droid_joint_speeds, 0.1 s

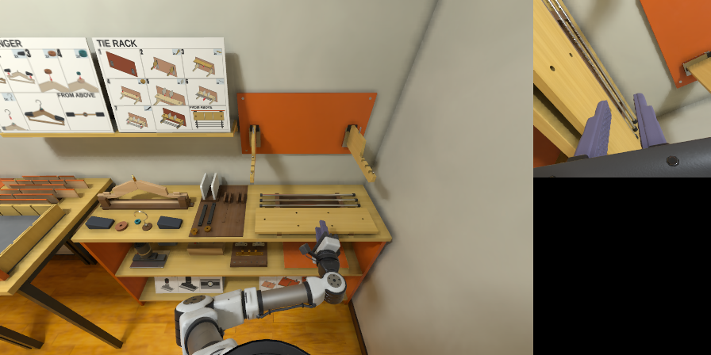R joints -49 47 118 119 44 -77 18, 732 -197 110, 99 -6 -10, 8 -27 96, 27. Torso joints 684. Base. Head 0 39. Camera 256 0 731, 78 0 -63, 0 -100 0

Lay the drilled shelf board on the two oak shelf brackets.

[-0.12, -0.35, 0.34, -0.58, 0.65, 0.07, -1.13, 0.79, 0.000, 0.000, 0.000, 0.00, 0.00, 0.00]
